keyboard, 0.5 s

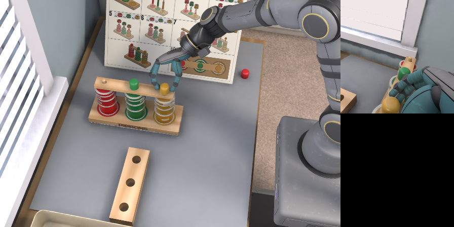R 1 911 709, -11 83 -55, -97 2 23, 29, tips 14 18 104, 20 59 105, 6 59 105. Base. Camera 1848, 1 83 56, 100 -2 0

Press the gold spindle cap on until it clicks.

> d1 f1 s2 i22 q9 l2 z15 thumb -1 0 0 index 0 2 0 middle 0 2 0
